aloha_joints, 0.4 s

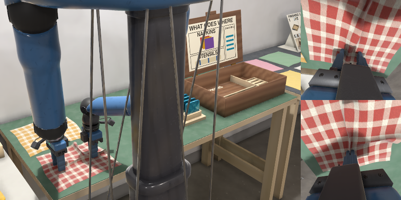R joints -22 7 69 0 -75 -69, 428 -73 813, 0 0 -100, 100 1 0, 2. L joints -21 9 65 0 -75 -69, 443 77 813, -1 0 -100, -100 -1 1, 41. Torso joints 845. Base. Camera -783 507 1678, 73 -53 -42, -59 -81 -1
[-0.363, 0.158, 1.143, 0.001, -1.307, -1.202, 0.44, -0.386, 0.117, 1.196, 0.005, -1.313, -1.197, 0.02, 0.845, 0.000, 0.000, 0.000]

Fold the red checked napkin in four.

[-0.368, 0.146, 1.155, 0.000, -1.305, -1.197, 0.31, -0.385, 0.119, 1.190, 0.006, -1.310, -1.198, 0.03, 0.845, 0.000, 0.000, 0.000]
